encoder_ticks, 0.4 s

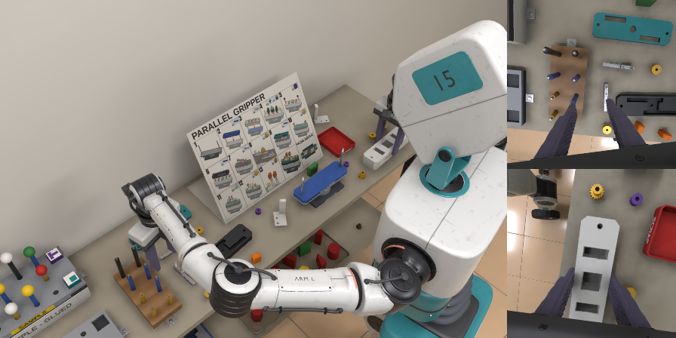R joints 85 89 -93 121 -94 83 -49, 337 -406 883, -1 0 -100, 99 -14 -1, 55. L joints 107 47 -110 66 104 -88 20, 561 389 983, 0 0 -100, 7 -100 0, 52. Torso joints 360. Base. Camera -45 795 2070, 42 -53 -74, -79 -62 0
3016,3057,985,3426,977,2993,1485,55,3267,2585,802,2794,3226,1041,2276,52,360,0,0,2048

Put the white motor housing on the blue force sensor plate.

3073,2991,1066,3487,1054,3108,1610,46,3267,2585,802,2793,3226,1042,2275,52,360,0,0,2048
